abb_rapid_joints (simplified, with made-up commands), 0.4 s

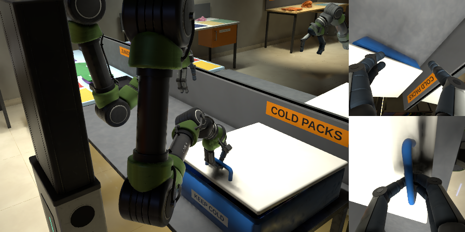R joints -37 -25 125 -36 -57 -134, 379 -91 1021, 24 0 -97, -97 1 -24, 0, tips 0 1 141, 12 3 145, -12 3 145. L joints 1 3 131 -16 -85 -158, 520 260 1192, 21 0 -98, 87 46 18, 92, tips 0 55 145, 12 -54 147, -12 -54 146. Torso joints 818. Base. Camera -266 -772 1644, 51 75 -42, 82 -58 -4
T_ROB_R: MoveAbsJ [-36.8,-25.5,124.6,-35.5,-57.1,-134.3], v10, fine, tool0;
T_ROB_R: g_MoveTo 0.0;
T_ROB_R: Set_thumb [0.0,1.0,141.4];
T_ROB_R: Set_index [11.5,3.0,144.5];
T_ROB_R: Set_middle [-11.5,3.0,144.6];
T_ROB_L: MoveAbsJ [1.3,3.0,131.2,-16.1,-85.3,-157.8], v10, fine, tool0;
T_ROB_L: g_MoveTo 91.7;
T_ROB_L: Set_thumb [0.0,54.8,145.3];
T_ROB_L: Set_index [11.5,-54.0,146.9];
T_ROB_L: Set_middle [-11.5,-53.9,146.4];
Set_torso [817.7];
Set_base [0.0,0.0,0.0];

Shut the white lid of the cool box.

T_ROB_R: MoveAbsJ [-36.8,-25.5,123.7,-35.3,-56.7,-133.9], v20, fine, tool0;
T_ROB_R: Set_thumb [0.0,16.7,131.0];
T_ROB_R: Set_index [11.5,-11.4,136.6];
T_ROB_R: Set_middle [-11.5,-11.1,137.2];
T_ROB_L: MoveAbsJ [1.3,2.9,131.3,-16.1,-85.3,-157.8], v10, fine, tool0;
T_ROB_L: g_MoveTo 92.3;
T_ROB_L: Set_thumb [0.0,55.1,145.3];
T_ROB_L: Set_index [11.5,-54.4,146.9];
T_ROB_L: Set_middle [-11.5,-54.7,146.5];
Set_base [0.1,-0.1,0.0];
